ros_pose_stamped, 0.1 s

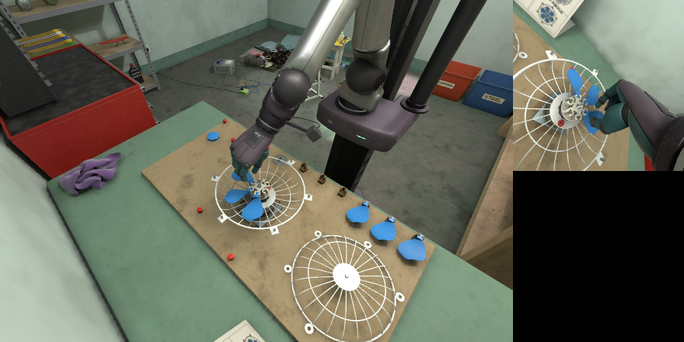R 537 -39 159, 0 -19 -98, 100 -1 0, 10, tips 15 29 125, 15 65 126, 7 43 74, -10 41 66, -21 39 59. Base. Camera 795 263 626, -45 -48 -76, -70 71 -3
pose: {position: {x: 0.5369, y: -0.0385, z: 0.1586}, orientation: {x: 0.706, y: 0.702, z: -0.067, w: 0.065}}
gripper: {position: 0.0101}
thumb: {thumb_x: 0.0150, thumb_y: 0.0288, thumb_z: 0.1246}
index: {index_x: 0.0150, index_y: 0.0647, index_z: 0.1259}
middle: {middle_x: 0.0067, middle_y: 0.0433, middle_z: 0.0737}
ring: {ring_x: -0.0100, ring_y: 0.0405, ring_z: 0.0656}
little: {little_x: -0.0211, little_y: 0.0387, little_z: 0.0593}
base: {forward: 0.0000, left: 0.0000, turn_left: 0.000}

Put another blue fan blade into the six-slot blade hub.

pose: {position: {x: 0.5346, y: -0.0359, z: 0.1668}, orientation: {x: 0.697, y: 0.711, z: -0.067, w: 0.065}}
gripper: {position: 0.0140}
thumb: {thumb_x: 0.0150, thumb_y: 0.0248, thumb_z: 0.1246}
index: {index_x: 0.0150, index_y: 0.0687, index_z: 0.1259}
middle: {middle_x: 0.0067, middle_y: 0.0435, middle_z: 0.0738}
ring: {ring_x: -0.0100, ring_y: 0.0406, ring_z: 0.0652}
little: {little_x: -0.0208, little_y: 0.0386, little_z: 0.0592}
